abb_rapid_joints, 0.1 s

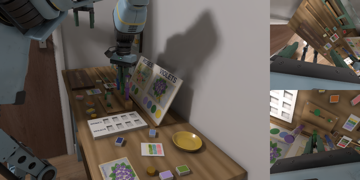R joints -33 125 23 121 93 -50 -133, 386 -348 119, 0 0 -100, -9 100 0, 13. L joints 115 11 -80 81 -86 102 -109, 498 14 321, 0 0 -100, 0 -100 0, 110. Torso joints 464. Base. Camera -281 -859 443, 76 50 -41, 57 -82 4
T_ROB_R: MoveAbsJ [-33.3,125.3,22.7,120.5,92.6,-50.0,-132.9], vmax, fine, tool0;
T_ROB_R: g_MoveTo 12.9;
T_ROB_L: MoveAbsJ [114.9,11.2,-79.5,81.3,-86.0,102.3,-108.9], vmax, fine, tool0;
T_ROB_L: g_MoveTo 110.0;
Set_torso [464.1];
Set_base [0.0,0.0,0.0];

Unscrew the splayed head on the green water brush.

T_ROB_R: MoveAbsJ [-33.2,124.7,22.7,120.9,91.7,-49.9,-152.9], vmax, fine, tool0;
T_ROB_R: g_MoveTo 28.4;
Set_base [-0.1,0.2,0.0];
